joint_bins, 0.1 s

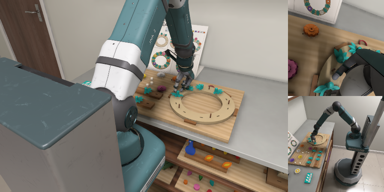R joints -4 40 104 17 33, 595 66 64, -25 32 -92, 85 -38 -36, 15, tips 15 26 124, 16 68 125, 6 44 69. Torso joints 642. Base. Camera -195 -259 595, 69 46 -56, 54 -84 -3

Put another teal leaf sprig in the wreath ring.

125 124 129 131 124 41 128 128 128 128 128 128 128 128 128 128 128 128 128
